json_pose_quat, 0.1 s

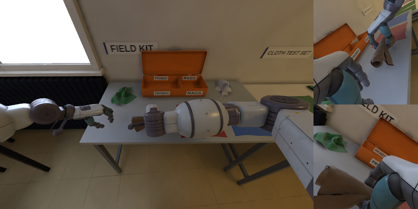R 607 30 906, 22 1 -98, 98 0 22, 15, tips 22 41 152, 30 77 154, 6 77 153. L 564 280 938, 13 -17 -98, -62 76 -22, 30, tips 22 -33 153, 30 -84 154, 6 -84 155. Base. Head 0 45. Camera 197 0 1446, 71 0 -71, 0 -100 0
{"right": {"position": [0.607, 0.030, 0.906], "rotation": [0.073, 0.701, 0.705, 0.080], "gripper": 0.015, "thumb": [0.022, 0.041, 0.152], "index": [0.030, 0.077, 0.154], "middle": [0.006, 0.077, 0.153]}, "left": {"position": [0.564, 0.280, 0.938], "rotation": [0.035, -0.333, 0.936, -0.104], "gripper": 0.030, "thumb": [0.022, -0.033, 0.153], "index": [0.030, -0.084, 0.154], "middle": [0.006, -0.084, 0.155]}, "base": [0.000, 0.000, 0.000], "head": [0.001, 0.786]}

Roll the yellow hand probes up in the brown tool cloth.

{"right": {"position": [0.608, 0.030, 0.915], "rotation": [0.119, 0.695, 0.699, 0.120], "gripper": 0.001, "thumb": [0.023, 0.048, 0.150], "index": [0.029, 0.071, 0.153], "middle": [0.006, 0.075, 0.153]}, "left": {"position": [0.565, 0.281, 0.940], "rotation": [0.034, -0.329, 0.936, -0.118], "index": [0.030, -0.083, 0.154]}}
